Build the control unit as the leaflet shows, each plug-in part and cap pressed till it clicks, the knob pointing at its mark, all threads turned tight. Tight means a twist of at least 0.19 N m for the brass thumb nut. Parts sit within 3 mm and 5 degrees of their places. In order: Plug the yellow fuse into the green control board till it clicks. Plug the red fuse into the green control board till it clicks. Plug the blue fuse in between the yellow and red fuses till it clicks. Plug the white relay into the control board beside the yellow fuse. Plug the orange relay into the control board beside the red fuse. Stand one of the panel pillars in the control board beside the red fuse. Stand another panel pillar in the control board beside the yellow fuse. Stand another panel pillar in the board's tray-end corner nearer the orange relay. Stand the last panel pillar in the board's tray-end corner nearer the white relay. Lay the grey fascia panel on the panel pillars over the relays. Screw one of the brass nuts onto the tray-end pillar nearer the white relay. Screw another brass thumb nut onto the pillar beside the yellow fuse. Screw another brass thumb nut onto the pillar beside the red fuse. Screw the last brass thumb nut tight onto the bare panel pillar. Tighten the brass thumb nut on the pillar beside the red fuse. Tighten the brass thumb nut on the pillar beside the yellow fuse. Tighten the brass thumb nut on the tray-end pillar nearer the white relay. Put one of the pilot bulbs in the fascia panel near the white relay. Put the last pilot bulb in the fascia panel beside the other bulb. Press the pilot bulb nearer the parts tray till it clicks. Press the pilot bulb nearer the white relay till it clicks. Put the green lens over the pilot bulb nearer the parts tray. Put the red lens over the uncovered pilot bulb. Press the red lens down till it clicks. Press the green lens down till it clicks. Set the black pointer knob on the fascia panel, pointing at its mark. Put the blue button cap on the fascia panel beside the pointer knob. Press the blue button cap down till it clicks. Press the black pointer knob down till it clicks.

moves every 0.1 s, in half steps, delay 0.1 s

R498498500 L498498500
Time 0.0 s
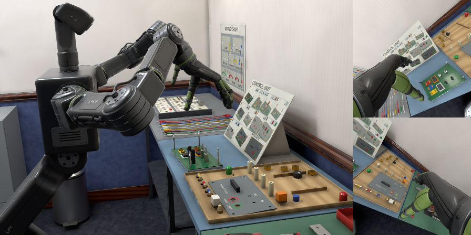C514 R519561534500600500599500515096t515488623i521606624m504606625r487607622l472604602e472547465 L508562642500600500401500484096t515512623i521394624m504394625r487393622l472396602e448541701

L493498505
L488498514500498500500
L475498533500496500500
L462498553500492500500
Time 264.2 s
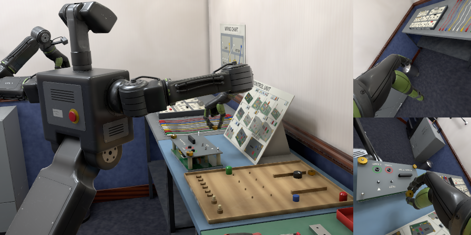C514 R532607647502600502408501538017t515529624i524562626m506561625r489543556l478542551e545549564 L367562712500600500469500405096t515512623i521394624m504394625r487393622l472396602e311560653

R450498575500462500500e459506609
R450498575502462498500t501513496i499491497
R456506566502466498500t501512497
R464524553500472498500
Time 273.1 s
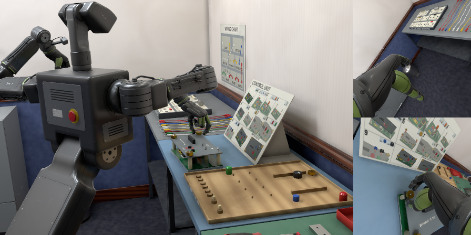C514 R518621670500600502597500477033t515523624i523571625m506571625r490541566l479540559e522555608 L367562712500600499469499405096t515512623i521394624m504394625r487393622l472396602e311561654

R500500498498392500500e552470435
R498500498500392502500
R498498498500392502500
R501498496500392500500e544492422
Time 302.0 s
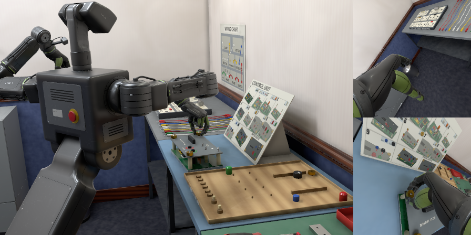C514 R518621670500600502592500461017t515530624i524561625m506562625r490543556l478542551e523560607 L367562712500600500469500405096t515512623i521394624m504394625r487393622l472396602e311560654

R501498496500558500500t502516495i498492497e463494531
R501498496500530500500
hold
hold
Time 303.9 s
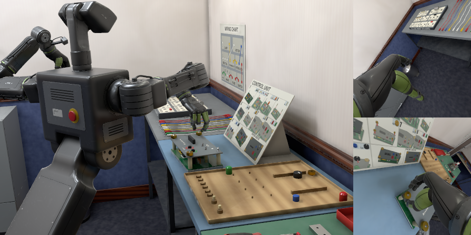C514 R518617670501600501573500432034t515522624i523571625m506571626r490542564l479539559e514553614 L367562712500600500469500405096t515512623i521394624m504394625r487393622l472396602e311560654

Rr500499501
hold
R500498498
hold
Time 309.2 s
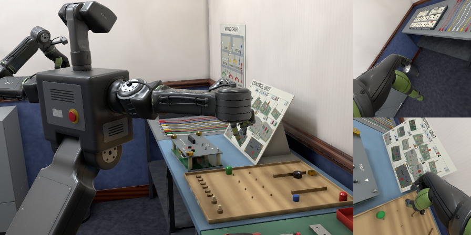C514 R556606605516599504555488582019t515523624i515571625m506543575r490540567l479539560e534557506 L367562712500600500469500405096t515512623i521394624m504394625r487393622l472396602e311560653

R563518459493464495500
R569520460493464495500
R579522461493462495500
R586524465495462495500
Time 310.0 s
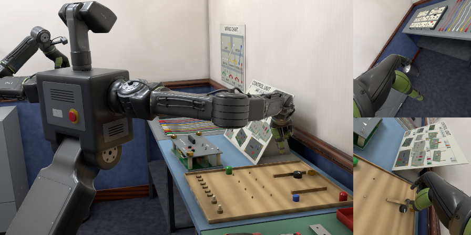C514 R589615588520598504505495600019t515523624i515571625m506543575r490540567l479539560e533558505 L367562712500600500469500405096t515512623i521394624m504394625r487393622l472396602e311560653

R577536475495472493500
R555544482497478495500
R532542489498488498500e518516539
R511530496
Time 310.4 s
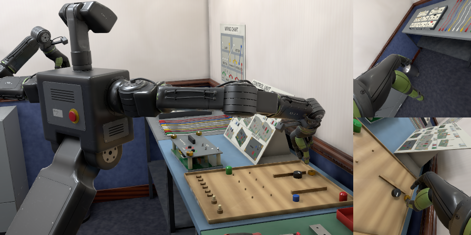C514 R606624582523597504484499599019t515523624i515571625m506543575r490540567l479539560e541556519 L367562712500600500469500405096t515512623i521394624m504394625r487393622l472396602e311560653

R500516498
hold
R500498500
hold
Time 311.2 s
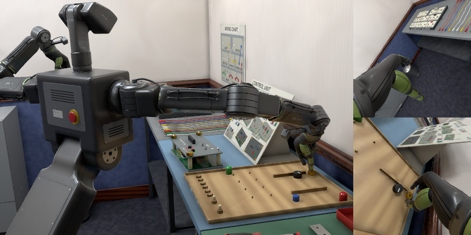C514 R609628582523597505482500598019t515523624i515571625m506543575r490540567l479539560e542559523 L367562712500600500469500405096t515512623i521394624m504394625r487393622l472396602e311561654

R526510516e512520542
R518518513e507526531
R507524505e504524517
R502522500e501516508
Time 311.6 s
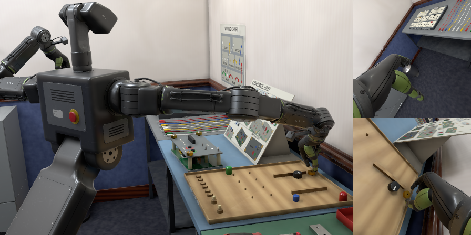C514 R613632585523597505482500598019t515523624i515571625m506543575r490540567l479539560e545562530 L367562712500600500469500405096t515512623i521394624m504394625r487393622l472396602e311561654

R500516498e498512502
R500508500
R500502500
hold
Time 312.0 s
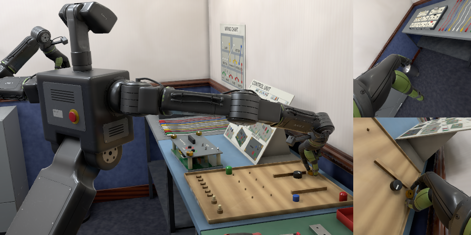C514 R613635585523597505482500598019t515523624i515571625m506543575r490540567l479539560e545565531 L367562712500600500469500405096t515512623i521394624m504394625r487393622l472396602e311560654

Rt500505500i500496500
hold
Ri500496500
Rt500503500i500496500
Rt500503500i500496500
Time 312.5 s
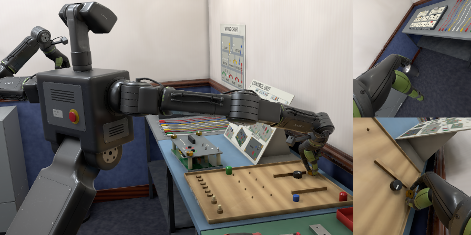C514 R613635585523597505482500598014t515527624i515568625m506543575r490540567l479539560e545565531 L367562712500600500469500405096t515512623i521394624m504394625r487393622l472396602e311560654

Rt500503500i500495500
Rt500501500i500498500r500500499
Rt500505498i500494498m500500498r500500498l500500498
Rt500508498i501492498m500500497r500500497
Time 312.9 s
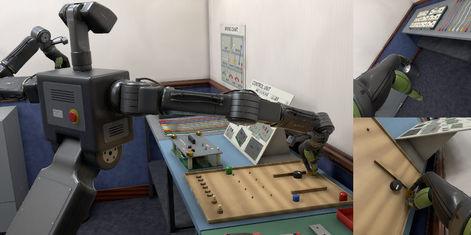C514 R613635585523597505482500598011t515528624i515565626m506543575r490540567l479539560e545565531 L367562712500600500469500405096t515512623i521394624m504394625r487393622l472396602e311560654

Ri501493498m500500497r500500497l501500497
Rt501509498i501492498m500500497r500500497
Rm500500497r500500497l501501497
Rm500500497r500500497
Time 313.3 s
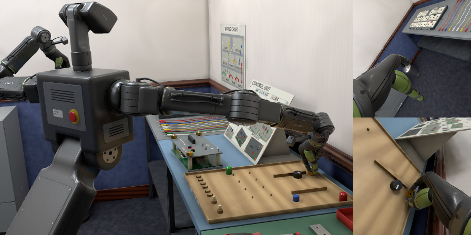C514 R613635585523597504482500598010t515529624i515564625m506544571r490540563l479539557e545565531 L367562712500600500469500405096t515512623i521394624m504394625r487393622l472396602e311560654

Rm500500497r500500497l500500498
Rm500500497r500500497l500500498
hold
R500498502m500500497r500501497l500501498
hold
Rm500500497l500501498
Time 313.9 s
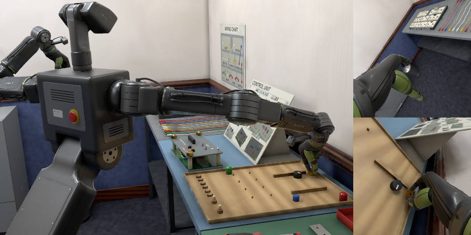C514 R613635585523597505482500598010t515529624i515564625m507544566r490540558l479540553e545565531 L367562712500600500469500405096t515512623i521394624m504394625r487393622l472396602e311560654

R498498500
Rm500501498r499501499l500501499
R500490500
R500478500
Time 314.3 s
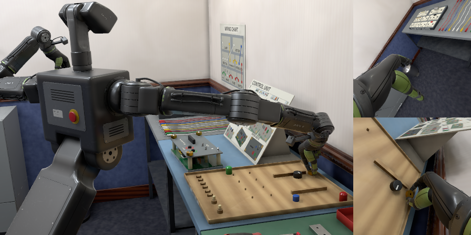C514 R613635585523597504482500598010t515529624i515564625m507544563r490541557l478541551e545565531 L367562712500600500469500405096t515512623i521394624m504394625r487393622l472396602e311560654

R496460501498496500500r500502499
R488440502498492500500
R475436504498486502500
R461446506495474505500
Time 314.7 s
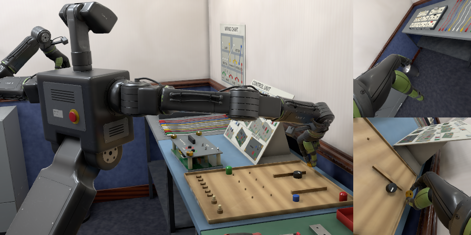C514 R611625586523597505478501598010t515529624i515564625m507545563r490543556l478542551e544562529 L367562712500600500469500405096t515512623i521394624m504394625r487393622l472396602e311560654

R450464509493466505500
R448476512493464505500
R446484512493464507500
R446486510493462507500
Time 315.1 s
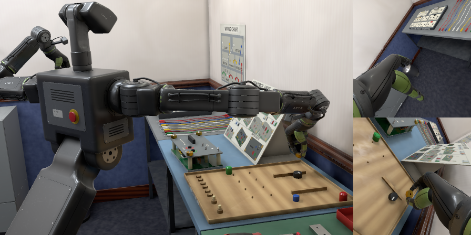C514 R602619587520598505458504591010t515529624i515564625m507545563r490543555l478542551e544559526 L367562712500600500469500405096t515512623i521394624m504394625r487393622l472396602e311560654

R446488510493462505500e501490506
R446488510495462505500e501488506 Le498502500
R446486512495464505500
R446488510495464505500
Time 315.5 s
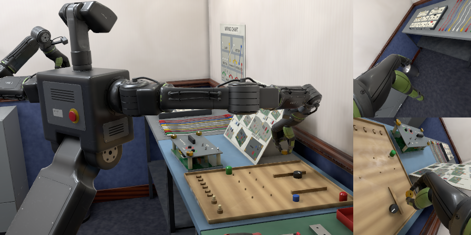C514 R589616590514599505432506573010t515529624i515564625m507545563r490543555l478542551e544557527 L367562712500600500469500405096t515512623i521394624m504394625r487393622l472396602e311560653

R448486510497464506500
R450488511497464506500
R450488513497462506500
R452488511497462506500
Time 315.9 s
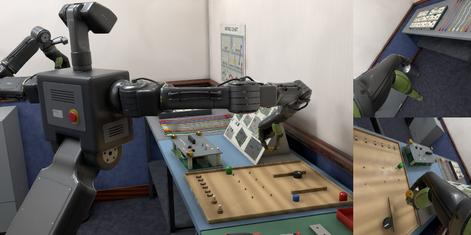C514 R577614592510599505414506551010t515529624i515564625m507545563r490543555l478542551e544556528 L367562712500600500469500405096t515512623i521394624m504394625r487393622l472396602e311561654

R454488511497464506500
R456490511497464506500
R458490512499462506500
R460492512499464506500e503490521
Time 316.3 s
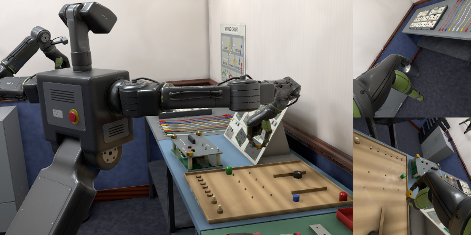C514 R567612595505600506403503525010t515529624i515564625m507545563r490543555l478542551e545556531 L367562712500600500469500405096t515512623i521394624m504394625r487393622l472396602e311561654

R459492514499464506500
R462492512499462506500
R464494513501462506500
R466494513501464504500
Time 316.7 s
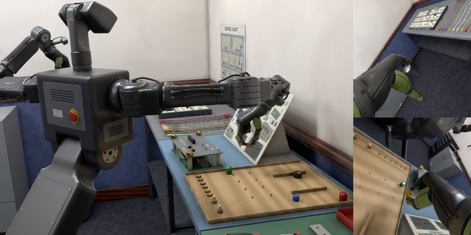C514 R558611598499600506400500497010t515529624i515564625m507545563r490543555l478542551e546554536 L367562712500600500469500405096t515512623i521394624m504394625r487393622l472396602e311560654

R468494513501464504500
R470494514501462506500
R471496516501462506500
R471496516503464505500e501490531
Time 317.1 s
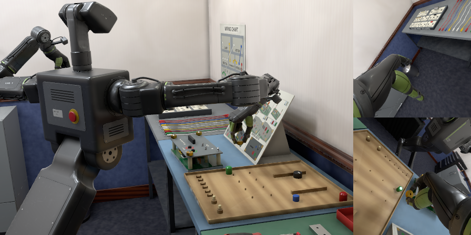C514 R551610601494600506405496470010t515529624i515564625m507545563r490543555l478542551e547554542 L367562712500600500469500405096t515512623i521394624m504394625r487393622l472396602e311560654

R474496514503464505500e501492531
R476496514503464505500e500498526
R478498515505462505500e500498528
R480500515505462505500
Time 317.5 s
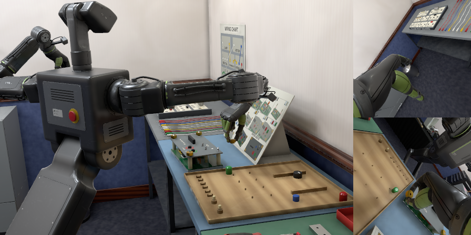C514 R545609605490599506417495445010t515529624i515564625m507545563r490543555l478542551e547553549 L367562712500600500469500405096t515512623i521394624m504394625r487393622l472396602e311560653

R480498515505464505500
R480498515505464505500
R480498513505464505500
R480498515507464505500
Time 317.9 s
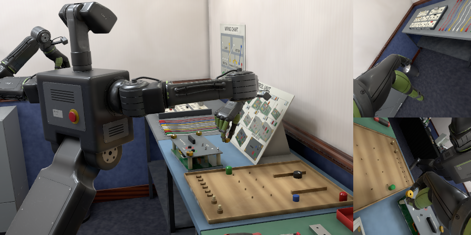C514 R541609608485599507436495424010t515529624i515564625m507545563r490543555l478542551e547553555 L367562712500600500469500405096t515512623i521394624m504394625r487393622l472396602e311560654

R480498515508464503500
R480502515508462503500
R480508515507464505500e496496524
R480516515507466505500
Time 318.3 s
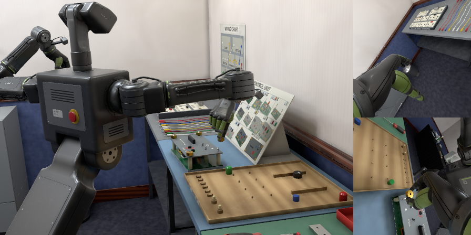C514 R536610612480598507459498409010t515529624i515564625m507545563r490543555l478542551e546554560 L367562712500600500469500405096t515512623i521394624m504394625r487393622l472396602e311560654

R484524510506474503500
R491528505504486501500
R498522500502494500500
hold
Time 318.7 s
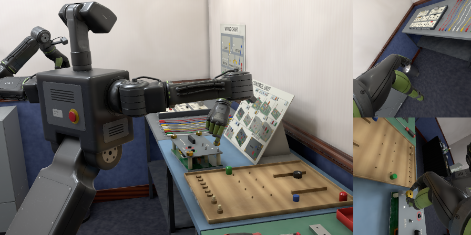C514 R533615614477597507475501403010t515529624i515564625m507545563r490543555l478542551e546555564 L367562712500600500469500405096t515512623i521394624m504394625r487393622l472396602e311560654

hold
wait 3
R503500496
hold
hold
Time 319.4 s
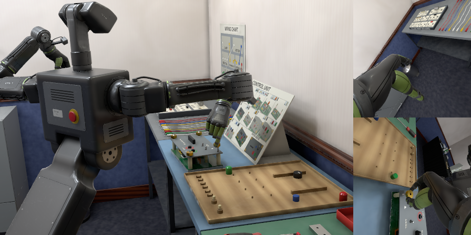C514 R533616614477597507475501403010t515529624i515564625m507545563r490543555l478542551e546556564 L367562712500600500469500405096t515512623i521394624m504394625r487393622l472396602e311560654

hold
R503498496
R505498497500500502500
R504498499
R502500498
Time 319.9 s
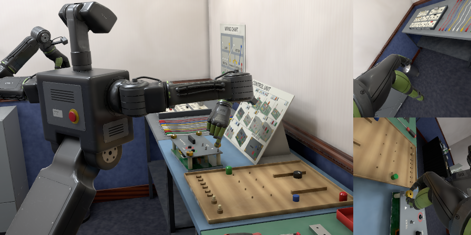C514 R534616614476597507475501403010t515529624i515564625m507545563r490543555l478542551e546556564 L367562712500600500469500405096t515512623i521394624m504394625r487393622l472396602e311560654

R502506498
R500510498
R500512498
R500514498
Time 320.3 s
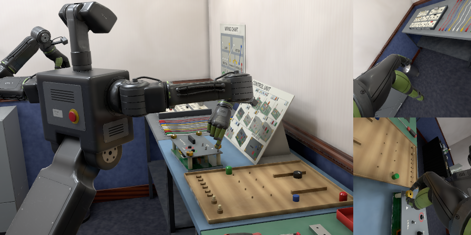C514 R534618614476597507475500403010t515529624i515564625m507545563r490543555l478542551e546556564 L367562712500600500469500405096t515512623i521394624m504394625r487393622l472396602e311560654

R500514498
R500512498
R500506498
hold
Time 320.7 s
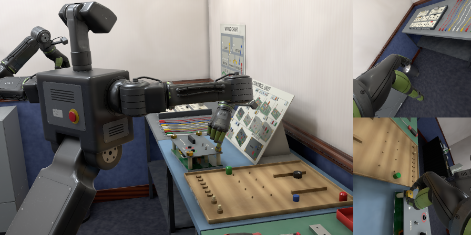C514 R534620614476597507475501403010t515529624i515564625m507545563r490543555l478542551e546558564 L367562712500600500469500405096t515512623i521394624m504394625r487393622l472396602e311560654

hold
R501504496t502506499i501495499
Rt500502500i500498500
Rt500499500i500501500
Rt500497500i500503500
Rt500495500i500505500
Rt500494500i500506500m500499505r500498504l501498503
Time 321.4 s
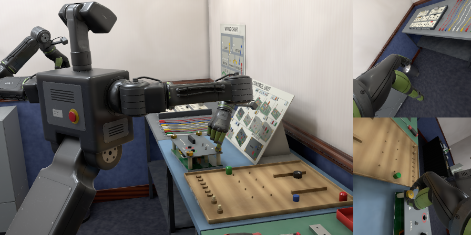C514 R534621614476597507475501403012t515527624i515565625m507545563r490543555l478542551e546558564 L367562712500600500469500405096t515512623i521394624m504394625r487393622l472396602e311560654

Rt500497500m500499506l500499503
Rm500501507r500498507l501498505
R500496498m500500506r500500504l500499503
R500484498m500500505r500500503l500500502
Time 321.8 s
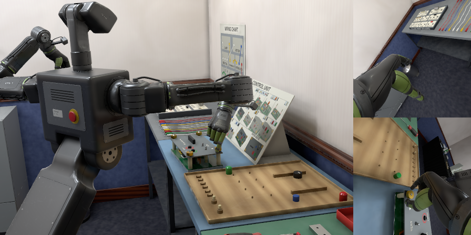C514 R534621614476597507475500403020t515522624i515571625m507544568r490541560l478540554e546558564 L367562712500600500469500405096t515512623i521394624m504394625r487393622l472396602e311560654

R500472500m499500502r500500502l500500502
R500466500m499500502r500500502
R500468498r500500502e500484500
R500480498r500500502l500500502e500486502
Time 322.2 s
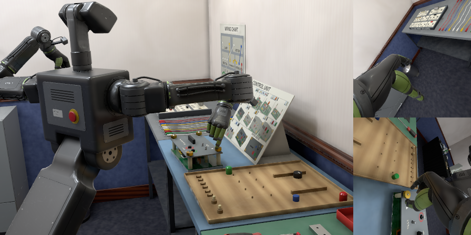C514 R534616614477597507475501403020t515522624i515571625m506544572r490541564l478540557e546556564 L367562712500600500469500405096t515512623i521394624m504394625r487393622l472396602e311560654

Rm500500501
R500500498r500499501l501500501
hold
Rl501499500
Rt500496501i500505501m500500504
Rt500486502i502515502m499503521
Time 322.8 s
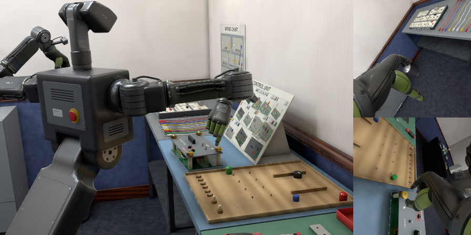C514 R534614614476597507475501403020t515522624i515571625m506544574r490540566l479539559e546555564 L367562712500600500469500405096t515512623i521394624m504394625r487393622l472396602e311560653

Rt500474501i505526501m499523542
Rt500471498i507527498m499555545
Rt501479497i506518497m501553529
Ri504509497m501541509
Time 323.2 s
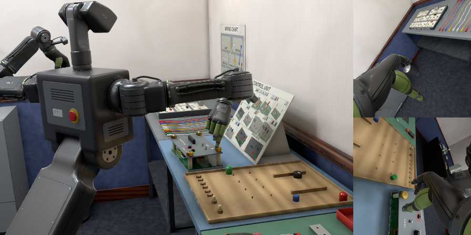C514 R534614614476597507475501403055t515503626i518592627m505553607r490540566l479539559e546555564 L367562712500600500469500405096t515512623i521394624m504394625r487393622l472396602e311560653

Rt500496499m501518500
hold
R500498498t500501501i501502500m500501500
R500490498t500501500
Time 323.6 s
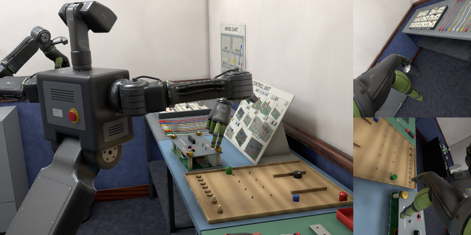C514 R534614614476597507475500403096t515488623i523602625m506606625r490540566l479539559e546555564 L367562712500600500469500405096t515512623i521394624m504394625r487393622l472396602e311560653

R500482498t500505501i500496500m500494500
R500486498500500498500t500515501i500487500m500488500
R500494498499500496500i500487500m500488500
R500500498499500496500i500489500m500488500
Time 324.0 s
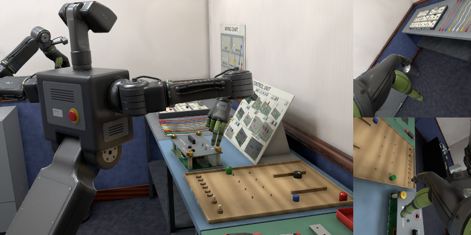C514 R534611614477597507475501403090t515493624i524597626m506600625r490540566l479539559e546554564 L367562712500600500469500405096t515512623i521394624m504394625r487393622l472396602e311560653

R500502498499500494500i500488500m500488500
R500502498499500494500t500502498i500487500m501488500
R500502500499500496500t500510500i500488500m501488500
R498502500499500496500t500512500i500490500m500488500
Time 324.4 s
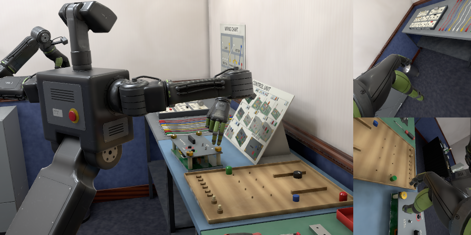C514 R534612614481598505475501403063t515505624i524581625m506584625r490540566l479539559e546553564 L367562712500600500469500405096t515512623i521394624m504394625r487393622l472396602e311560653

R498502498499500494500t500511500i500495500m500495500
Rt500510500i500496500m500495500
R500502498501500496500t500501500
R500502498499500494500t500504499i500495499m500494499r500501498l500501498e499494504
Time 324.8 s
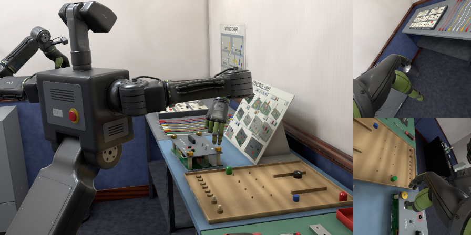C514 R534612614484599505475501403041t515518625i524572625m506574625r490540566l479539559e546553565 L367562712500600500469500405096t515512623i521394624m504394625r487393622l472396602e311560653

R500502498t500501500i500499500m500499500r500500501l500500501e497486506 Le502506502
R500502500499500496500t500506499i500498499m500498499r500500499l500501500e497486506
R500502498499500494500t500503500i500502500m500501500r500500501l500500501e497486506
R500500498499500494500t500503500i500499500m500499500
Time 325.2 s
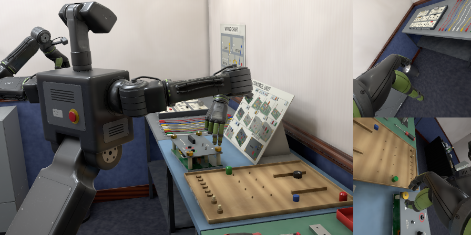C514 R534613614488599504475500403034t515521624i524569625m506570625r490540566l479539559e545551566 L367562712500600499469499405096t515512623i521394624m504394625r487393622l472396602e311561654

R500502498499500496500t500499501i500502501m500501501
R498502498499500496500t499500500
R498502498499500496500
R500502498499500496500
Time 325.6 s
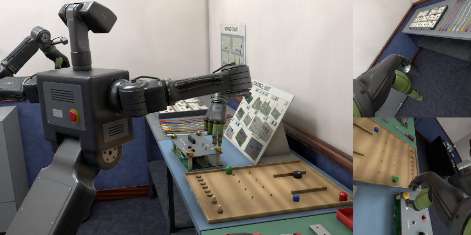C514 R534614614492600503475501403033t515522625i524570625m507571626r490540566l479539559e545550567 L367562712500600500469500405096t515512623i521394624m504394625r487393622l472396602e311560654

R500502498499500494500
hold
R500500498501500496500
R500502498499500494500
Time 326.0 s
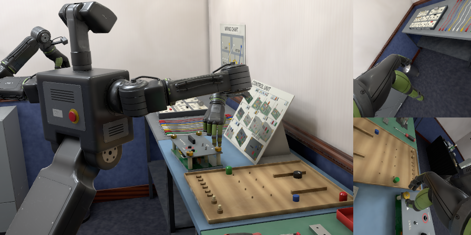C514 R534614614496600502475501403033t515523624i524571626m507571626r490540566l479539559e545550567 L367562712500600500469500405096t515512623i521394624m504394625r487393622l472396602e311560654

R500504498
R500508498499500496500
R500508498
R500506498
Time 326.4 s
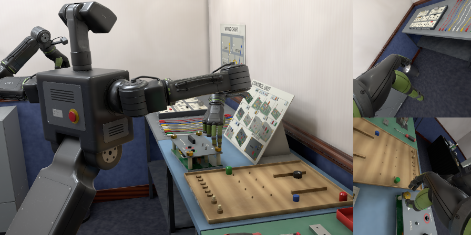C514 R534616614499600501475501403033t515523624i524571626m507571626r490540566l479539559e545550568 L367562712500600500469500405096t515512623i521394624m504394625r487393622l472396602e311560654

hold
hold
hold
R500506498
R500514498
